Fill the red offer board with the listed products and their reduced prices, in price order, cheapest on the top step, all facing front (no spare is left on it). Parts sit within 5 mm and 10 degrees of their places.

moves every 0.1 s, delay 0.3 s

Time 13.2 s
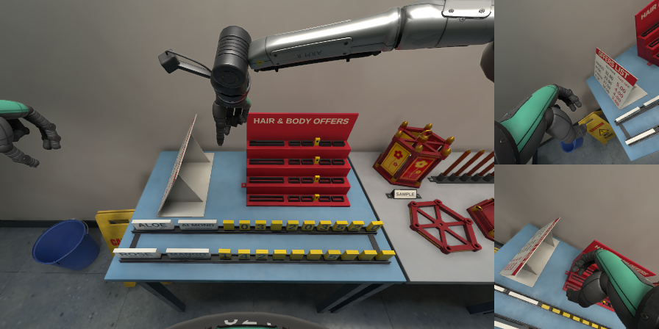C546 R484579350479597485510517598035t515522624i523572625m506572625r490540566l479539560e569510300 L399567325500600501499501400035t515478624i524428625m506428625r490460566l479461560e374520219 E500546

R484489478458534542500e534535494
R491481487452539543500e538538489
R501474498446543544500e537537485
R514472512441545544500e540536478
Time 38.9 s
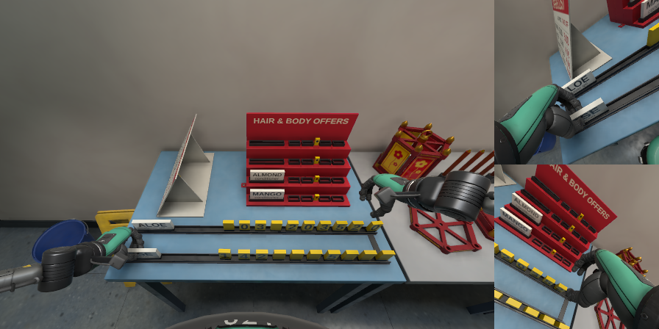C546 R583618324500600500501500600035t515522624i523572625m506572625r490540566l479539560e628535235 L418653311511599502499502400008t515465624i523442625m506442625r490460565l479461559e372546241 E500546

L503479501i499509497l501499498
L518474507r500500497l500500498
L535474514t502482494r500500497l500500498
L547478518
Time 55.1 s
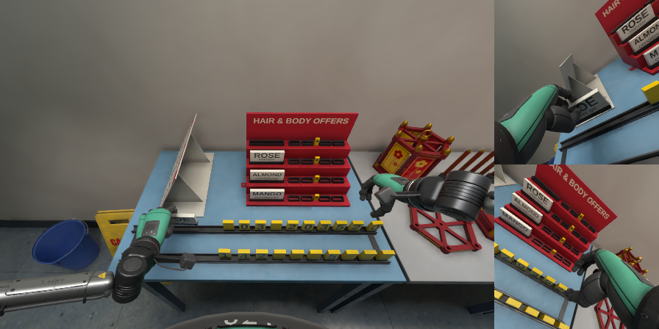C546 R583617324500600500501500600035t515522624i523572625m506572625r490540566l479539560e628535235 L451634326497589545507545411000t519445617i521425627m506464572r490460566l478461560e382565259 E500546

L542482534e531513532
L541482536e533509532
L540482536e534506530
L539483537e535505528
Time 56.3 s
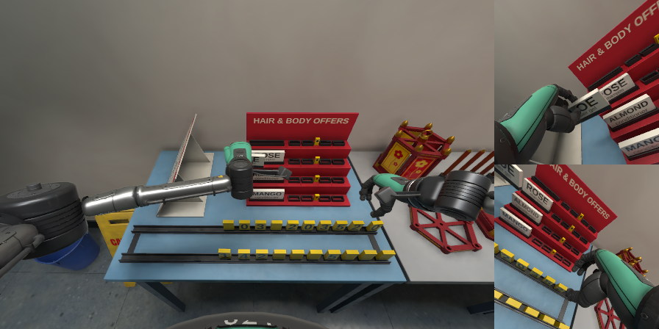C546 R583618324500600500501500600035t515522624i523572625m506572625r490540566l479539560e628535235 L502613369498589545506545411000t519445617i521425627m506464572r490460566l478461560e427572295 E500546

L522499540
L511506536
L503507523
L499504510
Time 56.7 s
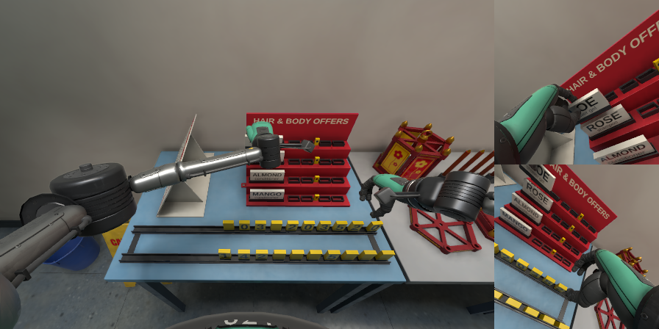C546 R583618324500600500501500600035t515522624i523572625m506572625r490540566l479539560e628535235 L517608385497590545506545411000t519445617i521425627m506464572r490460566l478461560e446567299 E500546

hold
hold
L499500500
hold
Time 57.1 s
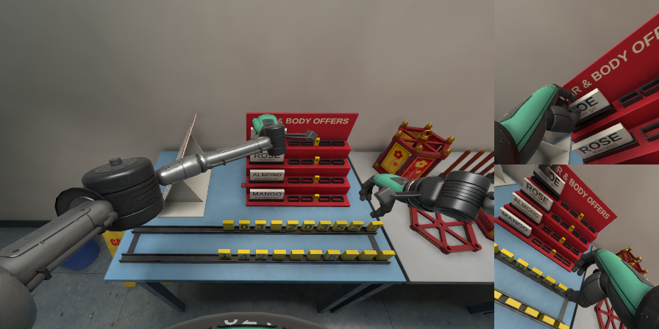C546 R583618324500600500501500600035t515522624i523572625m506572625r490540566l479539560e627535235 L519610393498589545506545411000t519445617i521425627m506464572r490460566l478461560e452566299 E500546

L500500501
L500500505498499500500e506493503
L499499508496498500500e512489504
L499500507497498500500e510491503
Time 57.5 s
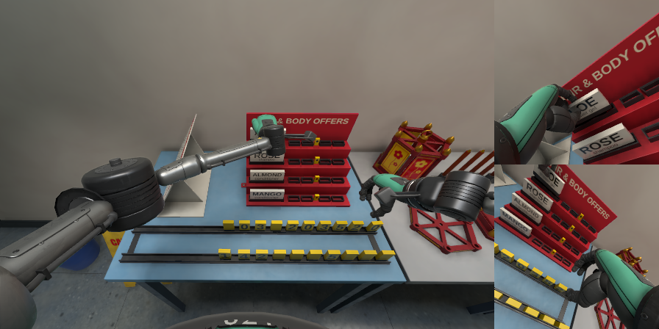C546 R583618324500600500501500600035t515522624i523572625m506572625r490540566l479539560e628535235 L519610393498589545506545411000t519445617i521425627m506464572r490460566l478461560e452567299 E500546

L500504502e505495501
L499509500
L500509500
L500510500498500500500
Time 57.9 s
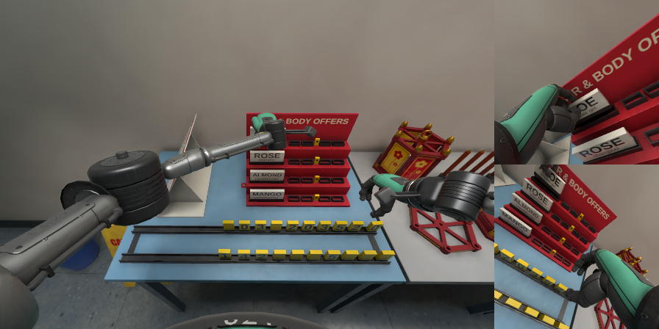C546 R583618324500600500501500600035t515522624i523572625m506572625r490540566l479539560e628535235 L519611396497591541507542409000t519445617i521425627m506464572r490460566l478461560e455563300 E500546

L499509500496499499500
L499510501496499499500
L499510502496499500500
hold
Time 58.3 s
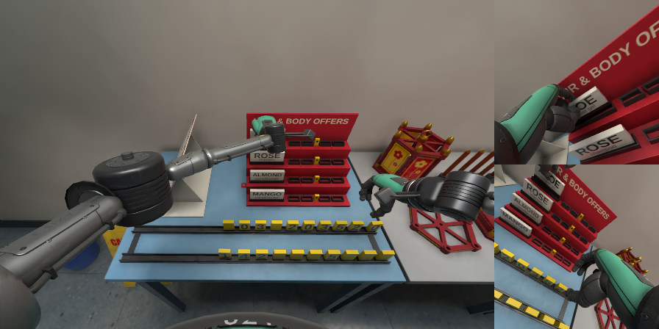C546 R583618324500600500501500600035t515522624i523572625m506572625r490540566l479539560e628535236 L519614396497591541508541409000t519443615i521424627m506464572r490460566l478461560e457564300 E500546

hold
hold
hold
hold
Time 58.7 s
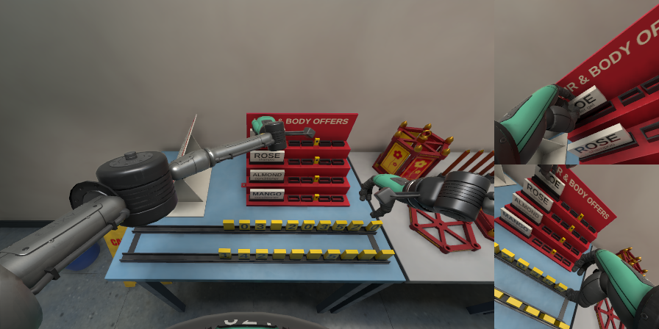C546 R583618324500600500501500600035t515522624i523572625m506572625r490540566l479539560e628535236 L519614396497592538509538408000t519442614i521423627m506464572r490460566l478461560e458564300 E500546

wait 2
L499500502
L499492502
L499486502
L500483501e494490505
L499488499e495489505
L499493499e497492503
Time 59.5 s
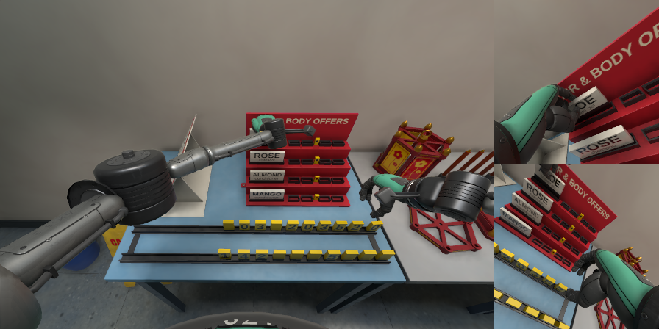C546 R583618324500600500501500600035t515522624i523572625m506572625r490540566l479539560e628535235 L519612396497593537509537408000t519443615i521424627m506464572r490460566l478461560e457562300 E500546

Le499496501
hold
hold
hold
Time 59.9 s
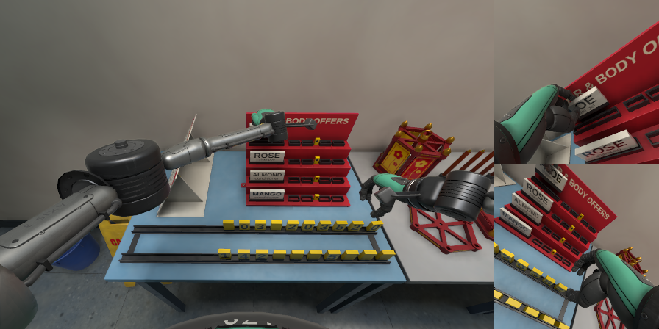C546 R583617324500600500501500600035t515522624i523572625m506572625r490540566l479539560e628535236 L519608396497593537509537408000t519443615i521424627m506464572r490460566l478461560e456559302 E500546

L501499499498500500500
L501499498496500500500
L501499497495501500500
L501500498496501500500
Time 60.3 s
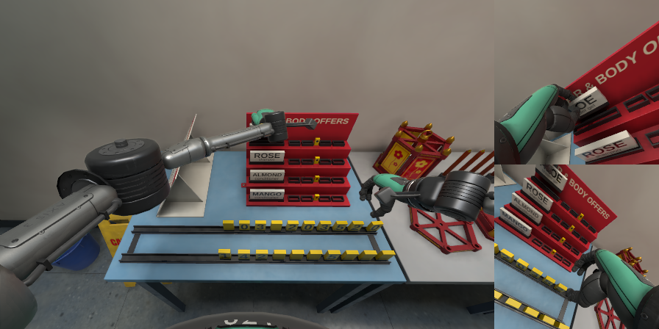C546 R583618324500600500501500600035t515522624i523572625m506572625r490540566l479539560e628535235 L519609396497593536509537407000t519443615i521424627m506464572r490460566l478461560e456559302 E500546

L500506499
L500512499499500500500
L499511499
L500505500
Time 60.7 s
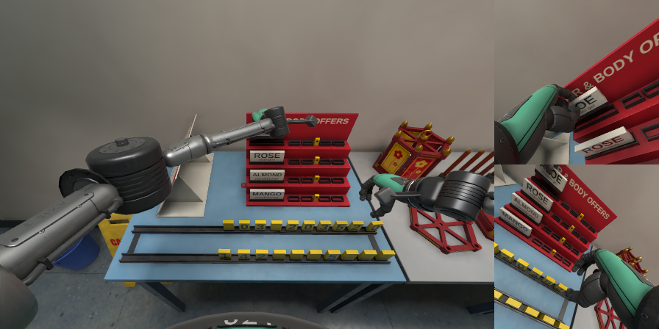C546 R583618324500600500501500600035t515522624i523572625m506572625r490540566l479539560e628535235 L519609395497595531508531405000t519443615i521424627m506464572r490460566l478461560e457559302 E500546

L500504500
L500508500
L500509500498500500500
L500509500497500500500
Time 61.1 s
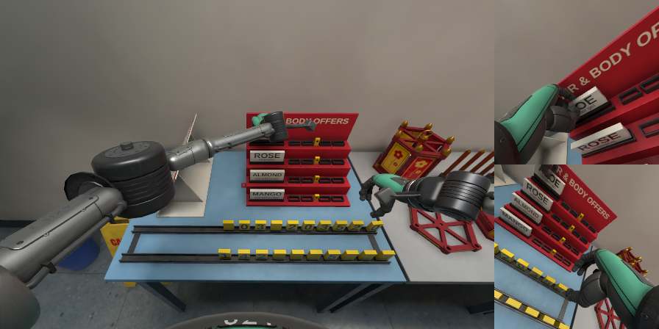C546 R583618324500600500501500600035t515522624i523572625m506572625r490540566l479539560e628535235 L519613395497595530508530405000t519443615i521424627m506464572r490460566l478461560e458560301 E500546

L499511501496501500500
L499512502496501500500
hold
hold
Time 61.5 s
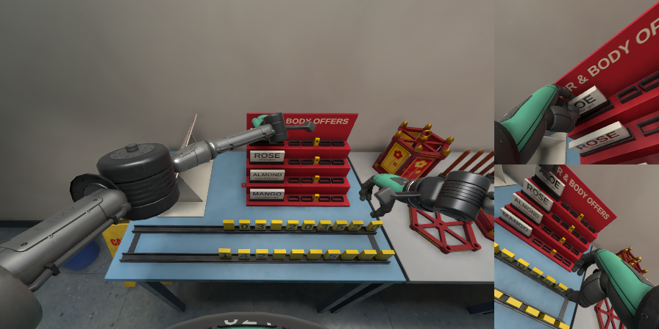C546 R583617324500600500501500600035t515522624i523572625m506572625r490540566l479539560e628535236 L519614396497596529508529405000t519441614i521422627m506464572r490460566l478461560e460560301 E500546

Li500509499
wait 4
L500502501
L500493501
L500486502
L500482501
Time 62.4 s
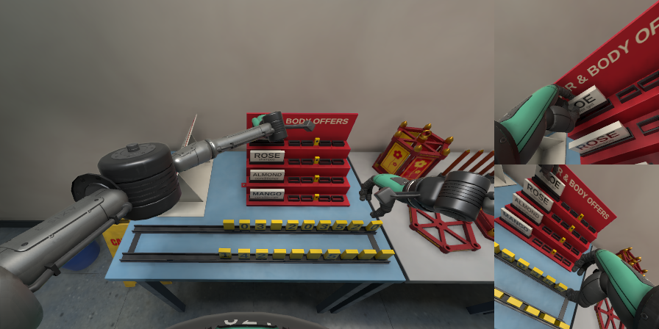C546 R583617324500600500501500600035t515522624i523572625m506572625r490540566l479539560e628535236 L519614396497596528507528404000t519441613i521422627m506464572r490460566l478461560e460560302 E500546

L499487499
L499493498t501492495
L500497499
hold
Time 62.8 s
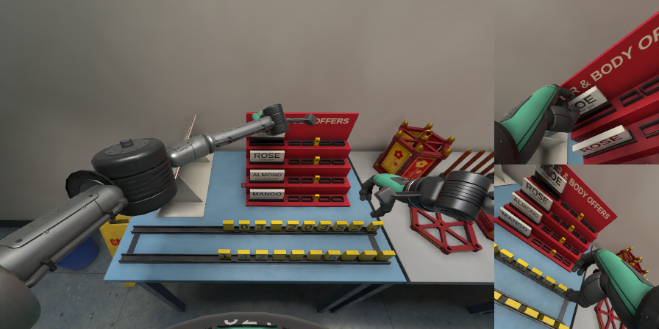C546 R583618324500600500501500600035t515522624i523572625m506572625r490540566l479539560e627535235 L519610395497597526507526404000t519442614i522422627m506464572r490460566l478461560e459558301 E500546

hold
hold
L499490499e495493503
L496483495e487489506
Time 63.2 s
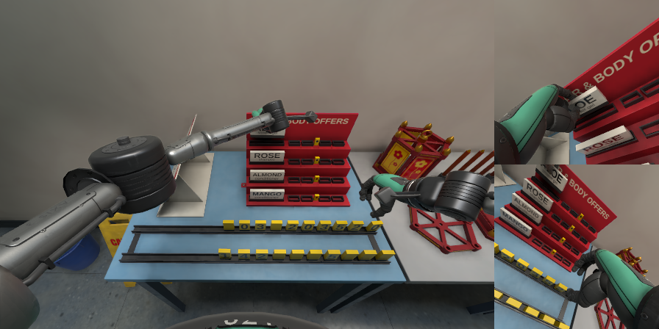C546 R583618324500600500501500600035t515522624i523572625m506572625r490540566l479539560e628535235 L519608395497597526507526404000t519442614i522422627m506464572r490460566l478461560e458558302 E500546

L484487483e464495506
L472499470499500500500
L464510463
L464515461
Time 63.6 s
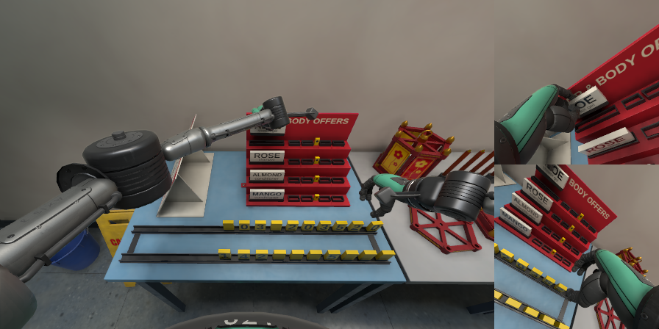C546 R583618324500600500501500600035t515522624i523572625m506572625r490540566l479539560e627535235 L519605395497596526507526404000t519442614i522422627m506464572r490460566l478461560e456556303 E500546

L464518460499499500500
L465518460e454508486
L465519461e456505484
L465519461498500500500
